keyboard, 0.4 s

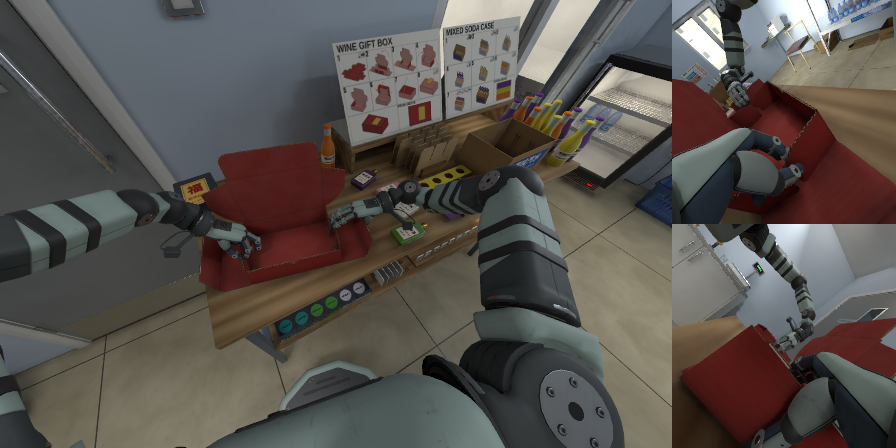R 34 528 401, -56 82 -14, -79 -57 -22, 81, tips 13 -14 102, 18 89 104, 3 90 105, -11 90 103. L -253 523 308, 5 99 -15, -97 1 -25, 12, tips 22 -37 103, 21 -46 102, 4 -77 105, -6 -21 63. Base. Camera 1369, 0 79 62, 100 0 0

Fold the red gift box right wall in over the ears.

R> a4 r21 s1 x3 thumb 0 3 0 L> x12
